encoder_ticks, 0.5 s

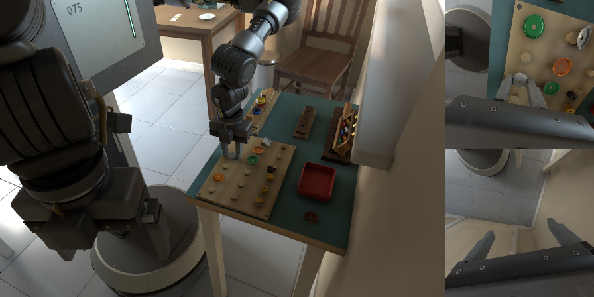R joints 131 47 -126 111 -76 24 -150, 480 -370 272, 0 0 -100, 88 47 0, 110. L joints 88 10 -114 114 -68 -11 106, 400 88 17, 0 0 -100, 100 7 0, 32. Torso joints 691. Camera 696 -455 588, -39 64 -66, 88 48 -5
3544,2577,611,3306,1178,2322,343,110,3052,2161,747,3344,1276,1918,3257,32,691

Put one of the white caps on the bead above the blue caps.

3544,2577,611,3307,1178,2322,345,110,3090,2183,767,3395,1257,1943,3286,0,691
